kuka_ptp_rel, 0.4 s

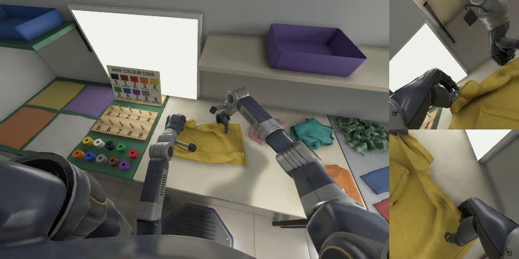R joints 7 58 -60 51 47 -77 1, 568 -48 788, -34 -24 -91, 75 52 -42, 30, tips 15 16 125, 15 78 125, 6 43 75, -10 40 66, -21 39 59. L joints 53 -18 -50 110 0 -27 -14, 510 155 854, 57 0 -82, -82 0 -57, 0, tips 17 -46 121, 21 -59 126, 4 -53 123, -13 -50 122, -28 -52 109. Torso joints 561. Base. Head 11 55. Camera 104 14 1411, 56 11 -82, 20 -98 0

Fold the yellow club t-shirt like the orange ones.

R: PTP_REL {A1 2.85, A2 -0.09, A3 0.62, A4 -0.31, A5 0.28, A6 -0.08, A7 -3.49}
